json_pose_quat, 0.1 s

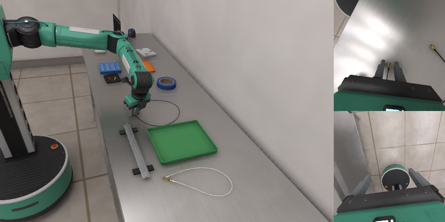R 603 20 189, 0 0 -100, 0 -100 0, 110. L 488 611 14, -27 -8 -96, -27 96 0, 26. Camera 1332 314 675, -71 39 -58, 44 90 7
{"right": {"position": [0.603, 0.020, 0.189], "rotation": [0.001, 1.000, 0.000, -0.001], "gripper": 0.110}, "left": {"position": [0.488, 0.611, 0.014], "rotation": [0.140, 0.136, -0.981, 0.020], "gripper": 0.026}}

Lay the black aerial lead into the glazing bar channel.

{"right": {"rotation": [0.000, 1.000, 0.000, 0.000]}, "left": {"position": [0.487, 0.612, 0.015], "rotation": [0.141, 0.131, -0.981, 0.019], "gripper": 0.000}}
